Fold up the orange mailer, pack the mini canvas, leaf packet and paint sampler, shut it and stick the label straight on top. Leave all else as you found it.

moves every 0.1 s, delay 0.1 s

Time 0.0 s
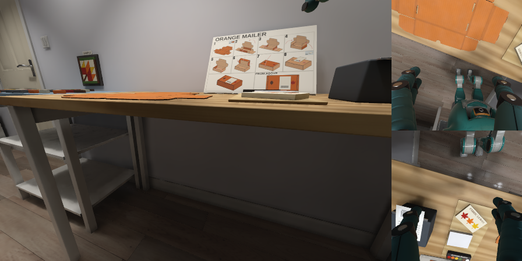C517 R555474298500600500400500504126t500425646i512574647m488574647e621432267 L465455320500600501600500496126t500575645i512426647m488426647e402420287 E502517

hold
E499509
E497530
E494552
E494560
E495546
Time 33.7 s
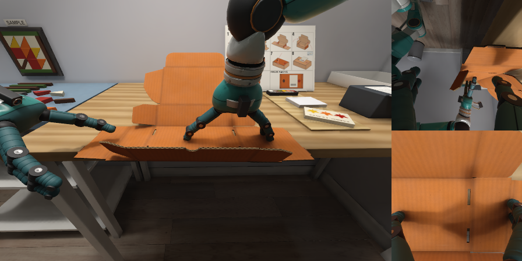C532 R520550317502598521600497503126t500404631i512591636m488596632e586459292 L453539297581559498502500600126t500575645i512426647m488426647e367463249 E500532

Rt500505504i500499500m500495503
Ri500501500 Lt500502499i500498499m500499499
Lt500509495i500491495m500491495
Rt500505503 Lt500519488i500481489m500481489
Ri500499500 Lt500523483i500476485m500476485
Lt500519485i500480486m500480486
hold
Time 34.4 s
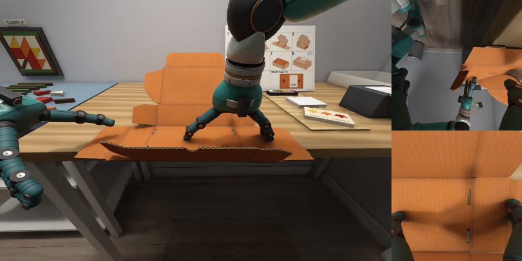C532 R521550317502598521600497503126t500404631i512592635m488596633e586459291 L453539297581559498502500600126t500595632i512405635m488406635e367463249 E500532

hold
hold
hold
L495503518502499505500
R502510497500498500500 L491506535504498509500
R502510497499497500500 L497510540503498508500
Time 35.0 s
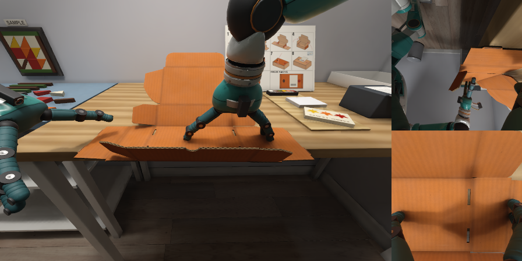C532 R521550317502598521600497503126t500404630i512591635m488596633e586459292 L452540299579561499502499600126t500602626i512398629m488400630e368463250 E500532

R502510497499497500500 L507514535502499505500
R502510497 L522512522
L534508510
L537505503
L534504501
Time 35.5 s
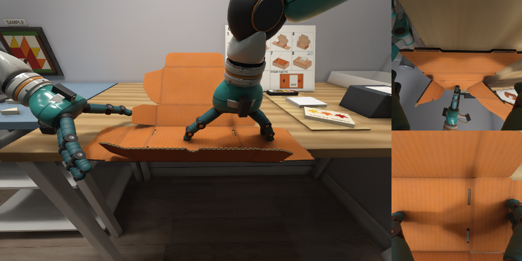C532 R521550316502598521600497504126t500404630i512591635m488596633e586459291 L460545314574567503501495600126t500602626i512398629m488400630e375468262 E500532

L531502500
L528501500
L527501501m500498498e515497517
L526502501m500497498
L517501501
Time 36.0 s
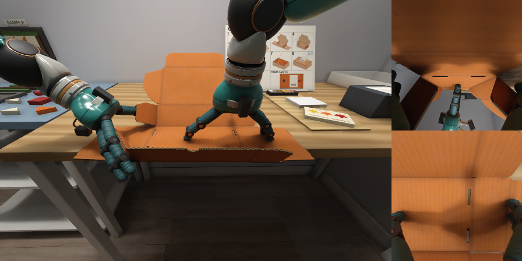C532 R521550317502598521600497504126t500404630i512591635m488596633e586459291 L476546314574567503501495600126t500602625i512398629m488400630e383469271 E500532

hold
Rt500506504i500499501m500494504 Lt500499500
Rt500507505i500498502m500493505
Rm500492505 Li500505503
Rt500504504i500499501m500494504 L504497501500500500500i500513509m500502502
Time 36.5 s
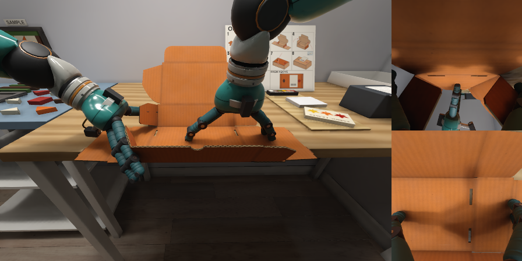C532 R521550316501598521600498506126t500405631i512592635m488598632e587459291 L479547314575566503500495600126t500601626i512398629m488395627e385469273 E500532

Rt500500501i500503498m500497502 L503495501499500499500i500513509
Rt500498499i500505497m500499501 L503493501499500499500i500512508
Rt500497498i500505497 L502493502499500499500i500508505
R500510498t500498498i500504497 L502493502499501499500i500508505
Ri500501499 L501494502499501499500i500507504
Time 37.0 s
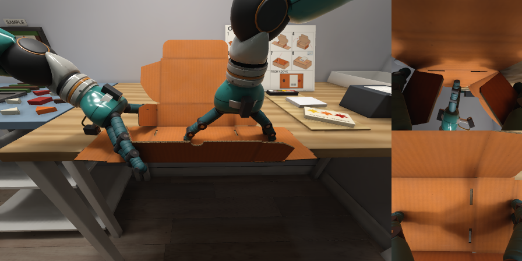C532 R521550316501598521600498506126t500402630i512596633m488599631e587459291 L480544314577564502500497600126t500601626i512414640m488396627e384469272 E500532

Rm500497502 L501493502499500499500i500506504
Rm500496502 L500493501498500499500t500496504i500503502m500505504
Rt500502502i500499501m500498502 L500493502498501498500i500502501
Rt500505504i500496503m500497503 L500494502t500495504i500503500
Rt500507506i500495504m500495504 Lt500495504i500505502m500503502
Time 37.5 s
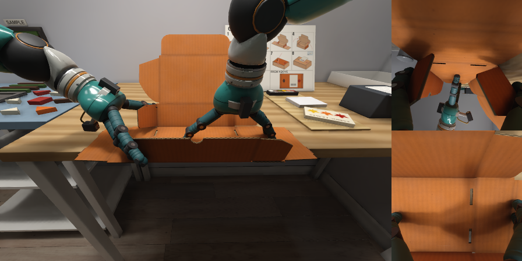C532 R521550316502598521600497506126t500401628i512597632m488599630e586459291 L479542314579562500500500600126t500599628i512419643m488400631e383470272 E500532

R502505497499500501500t500507505 Li500506502m500505503
R505486494497504503500i500496502 Lt500496503i500506503
R510466491495509505500i500497501 L501499501500500500500t500496503i500506503m500504503
R523455491492515509500t500496497i500504496m500500499 L501500500t500496503i500506503m500504503
R536458490487521512500i500506496m500502498 L500503500t500496503i500503502m500504502
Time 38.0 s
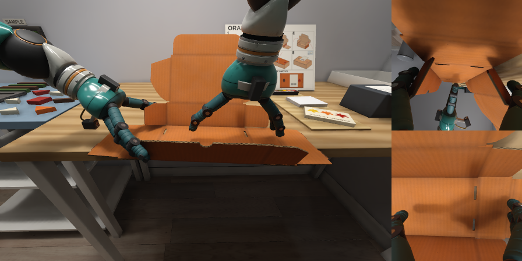C532 R524540313497599516600503496126t500408633i512591636m488595634e592455289 L480540314579562500500500600126t500594632i512425645m488405634e383469271 E500532

R541466491485524514500e551484464 L500505500i500500501
R540474493485525515500e546489462 L500504500t500497502m500502500
R534486497484526516500 Lt500496504i500500499m500504502
R529496500484526515500 Lt500495504i500502500
R524502503484526515500 Lt500495503m500504502
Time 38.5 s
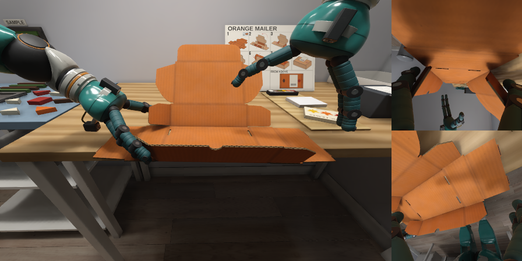C532 R544526309472596495582522448126t500403630i512597632m488597632e617449270 L480542315579562500500500600126t500589636i512427646m488411637e383470272 E500532

R522506503484526515500 Lt500494504i500502501m500506503
R520509504484526515500 Lt500495503i500509503
R517511504485526516500
R512515504485526516500 Lt500496502i500499500m500504503
R505519505484526515500 Lt500495503i500506501m500504503
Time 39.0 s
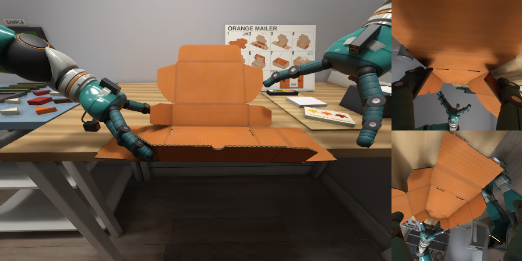C532 R553530311442581491539518410126t500403630i512597632m488597632e627454259 L480542315579562500500500600126t500582641i512434649m488417640e383470272 E500532

R495527507484526515500 Lt500495503i500507501m500505503
R487532508486524514500e498524505 Lt500493504i500511501m500507504
R490522505491515509500 Lt500490504i500510500m500509504
R497507501497506503500 Lt500489504i500510499m500509504
R499501499t500501501 Lt500489504i500510498m500510505
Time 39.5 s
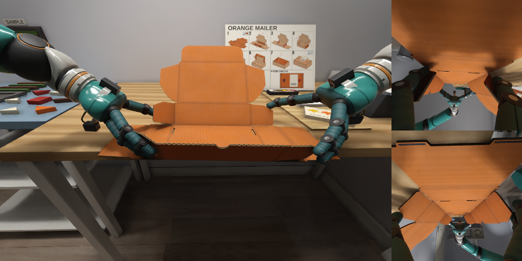C532 R550541314423564500499500400126t500402629i512597632m488597632e628465258 L480542315579562500500500600122t500573645i512443649m488425645e383470271 E500532

Lt500494503i500506499m500506504
Lt500498500m500503501
Lt500500499i500501499m500501500
R503499498 Lt500502499i500499500m500500499
R519495494500501500500t500505504i500496503m500496503 L500498500t500511495i500485498m500490496
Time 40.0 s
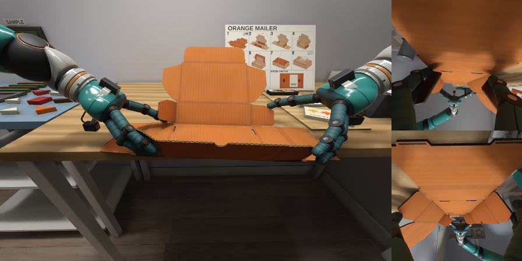C532 R550541314423564501499500400126t500401629i512597632m488597632e628465258 L480542314579562500500500600112t500568647i512448647m488430647e383470272 E500532

R532488491502500498500 L500496500t500524487i500467492m500476488
R527479490507490493500t500505504i500496503m500496503 Lt500528482i500455482m500470482
R514474490512478487500t500505503i500496502m500496502 L499501499501500501500t500523483i500465484m500477485
R501476493514473484500t500499499i500501499m500500499 L498503499t500513489i500479488
R493481495514472483500 L497503499501500501500
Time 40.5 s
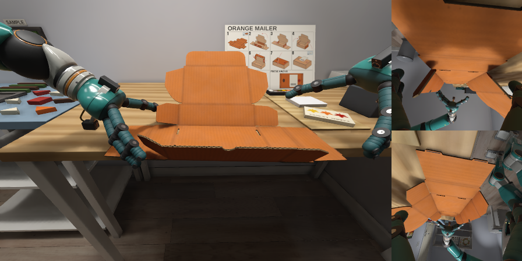C532 R561531309433574496520512403126t500408634i512592635m488592635e632457251 L479541314578562500501499600126t500598629i512403632m488400631e383469271 E500532

R488486496515471483500 L498504499
R484490497516472483500 L499503499501499501500
R480494498516473483500 L499504499501499501500
R477496500516472483500e482491525 L498503499501500501500
R475501502516472483500e478492528 L498504498501500501500
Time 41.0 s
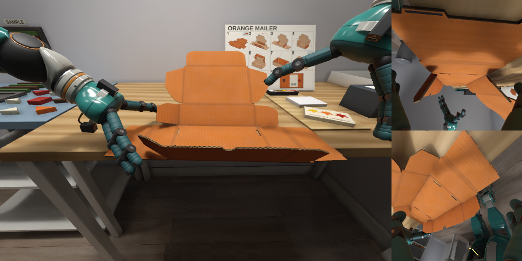C532 R554526307464593493571522434126t500405632i512594634m488593634e627451258 L478543314577563502500497600126t500602626i512398629m488398629e382469271 E500532

R473506504516473483500 L499503499
R468515510516473483500 L500501500
R465526514515474483500
R467533516514476485500
R474536514512480488500
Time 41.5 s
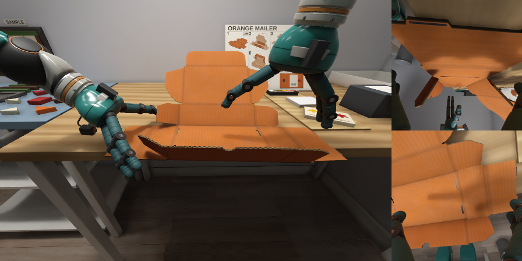C532 R538534313496599511599506484126t500405632i512594634m488593634e610452277 L478544313577564502500497600126t500602626i512398629m488398629e382469271 E500532

R486535509508488493500e476517517
R497531504504495497500e488515508
R501526501e496514503 L500500500
R501520500
R500513499500498500500
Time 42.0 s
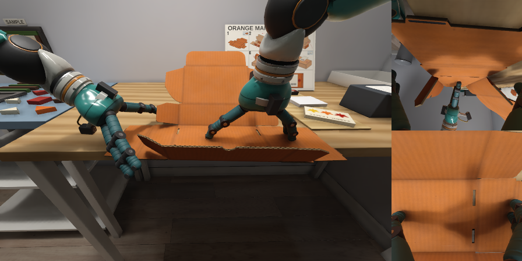C532 R533549317503598521600497501126t500404631i512594634m488595633e598460286 L478544314577564503500496600126t500602626i512398629m488398629e382469271 E500532

R501513497499496501500
R501512497499495501500t500502503
R502512497499494501500t500503503
Rt500505504m500497502
hold
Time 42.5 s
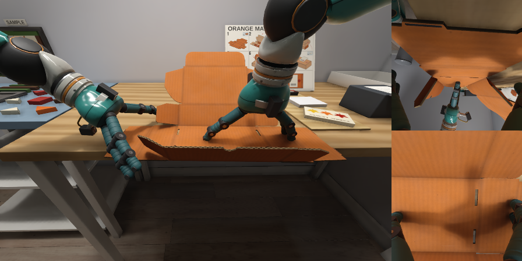C532 R533550316502598521600497505126t500402629i512594634m488597632e598461287 L478544313577564502500497600126t500602626i512398629m488398629e382469271 E500532

Rt500506504m500496502
Rt500506505m500495503
Rt500507505m500494503
hold
Rt500508506m500493504
L500499502
Rt500509506m500493504
Rt500509506m500492504
Rt500510507
Rm500491505 L501500501
L509502504500502501500
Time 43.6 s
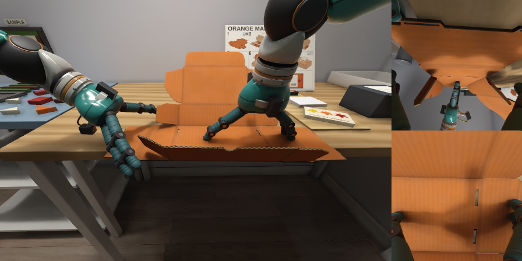C532 R533550316502598521600497505126t500402630i512594634m488597632e598461287 L478544314577564502500497600126t500602626i512398629m488398629e382469271 E500532

Rt500511508m500490505 L522505509499505501500
L527506510498505500500
Rt500512508 L524504507499503500500
Rm500489505 L520502504
L517502501500501500500
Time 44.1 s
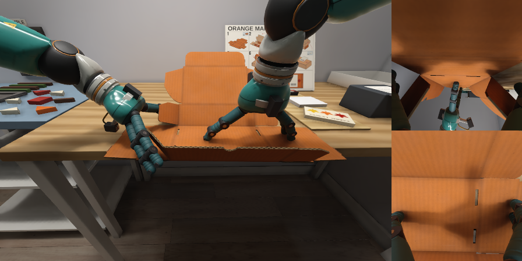C532 R533550316502598521600497505126t500403630i512594634m488596632e598461287 L489545316576564497506498600126t500602626i512398629m488398629e390472278 E500532

Rt500513508 L511502501
Rm500489505 L505501501t500501500
Rm500488505
Rt500514509m500488506
Li500501500m500502501
Rm500487506 L502499501i500511506
